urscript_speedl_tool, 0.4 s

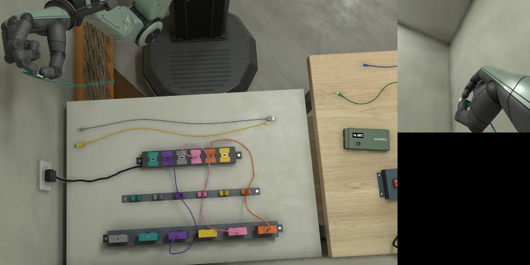R -285 735 249, 5 -6 -100, -49 -87 2, 1, tips 24 40 129, 25 67 131, 8 54 77, -13 51 68. Base. Camera 2269, 0 98 20, 100 0 0

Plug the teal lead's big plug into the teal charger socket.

speedl(in_tool([0.000, 0.000, 0.000, 0.00, 0.00, 0.00]), a=5)
rq_move(255)
set_thumb([0.000, 0.000, 0.000])
set_index([0.000, 0.000, 0.000])
set_middle([0.000, 0.000, 0.000])
set_ring([0.000, 0.000, 0.000])
set_base([0.000, 0.000, 0.000])
